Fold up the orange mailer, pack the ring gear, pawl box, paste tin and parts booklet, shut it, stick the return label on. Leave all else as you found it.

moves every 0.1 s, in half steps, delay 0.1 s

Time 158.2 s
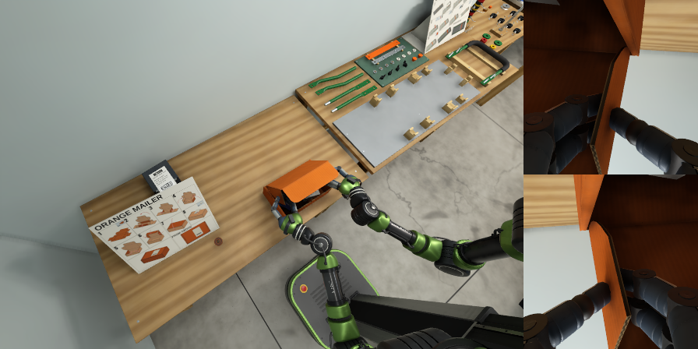C567 R579736356430524567431499428000t500493642i512508646m488505646e682725268 L529736325470523592405501469000t500506642i512492646m488493646e580725196

R503516490i500478487m500477486
R499508496504498502500
hold
R499502498
L502502499
Rt500510496i500488495m500488494 Lt500481490i500524486m500521488
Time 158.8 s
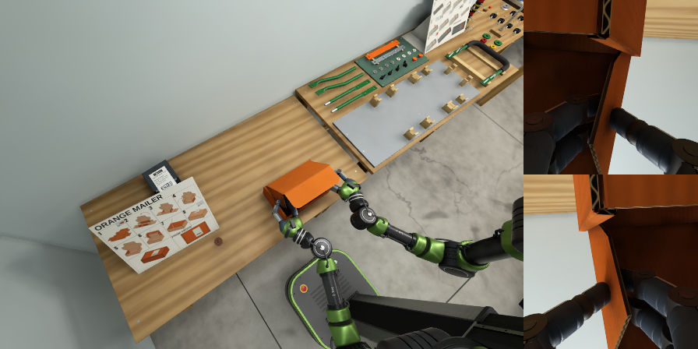C567 R580738355428516567432501427000t500492643i512508646m488505646e685725267 L530738324470515594405499470000t500506642i512492646m488493646e580725192

Rt500499500i500499500m500499500
Rt500499500i500501500m500501500
Rt500498500i500503500m500503500
Rt500497500i500504499m500504499
Rt500491501i500509500m500512500
Rt500479501i500516500m500519500
Rt500468501i500523501m500525501
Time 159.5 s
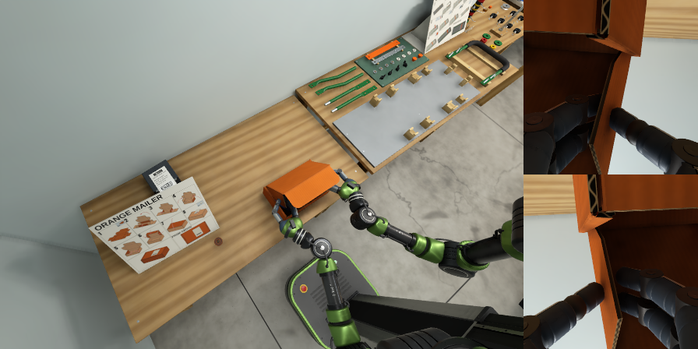C567 R580738355428516567432501427008t500487643i512513646m488511646e685725267 L530738324470515594405499470000t500506643i512492646m488493646e580725192

Rt500467500i500526500m500527500
Rt500480501i500522500m500522500
Rt500493500
Rt500500501
hold
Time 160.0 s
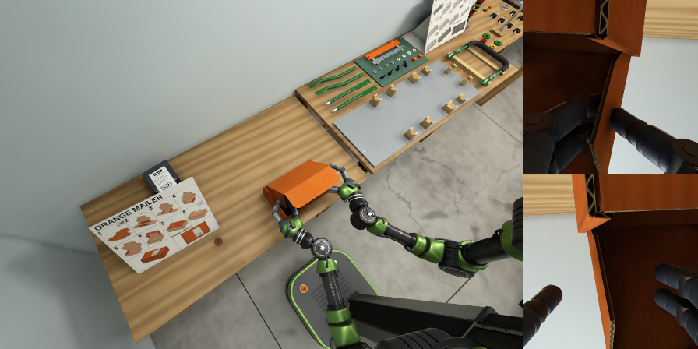C567 R579738355428516567432502427076t500451645i512544647m488544647e685725267 L530738324470515594405499470000t500506643i512492646m488493646e580725192

Lt500482491i500524485m500522487
Rm500501500
hold
R506498495
R515496486
R530492473
R548488457
R564486452
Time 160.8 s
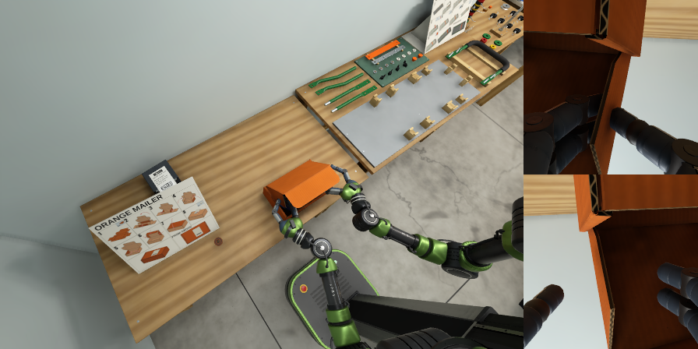C567 R582738353428516567432501427078t500452646i512546647m488547647e687724266 L530738324470515594405499470000t500506643i512492646m488493646e580725192

R575482457
R584478483
R588476515
R584470540497500500500
R571460552495498496500
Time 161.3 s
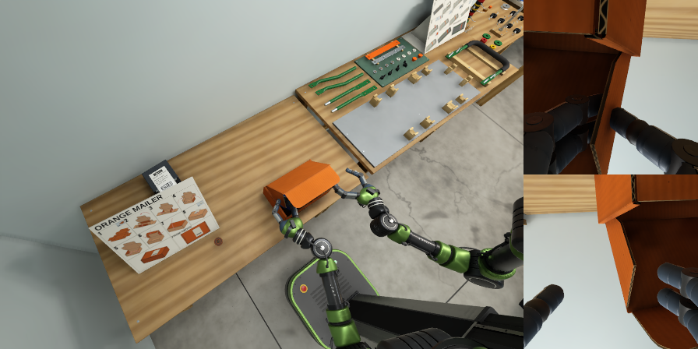C567 R596734348428517567432501426078t500452646i512546647m488547647e701719258 L531738324470515594405499470000t500506643i512492646m488493646e580725192

R540440547490490493500
R497416537484480489500
R461398524478470484500
R438400514474460475500 Lt500483492i500525485
R428412504472452466500
